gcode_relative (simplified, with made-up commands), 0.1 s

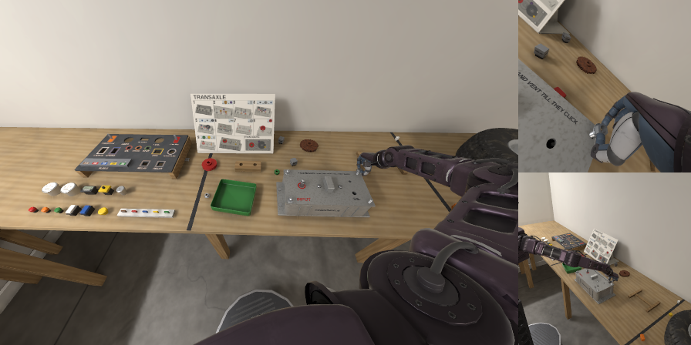R 426 -590 117, -1 0 -100, 93 -37 -1, 8, tips 14 22 91, 15 47 92, 6 37 54, -8 35 49, -18 34 44. Base. Head -20 50. Camera 123 -31 671, 60 -22 -77, -34 -94 0

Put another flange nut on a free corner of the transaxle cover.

G91 G1 X0.2 Y0.4 Z-1.9 A0.0 B0.0 C0.0 S0.0
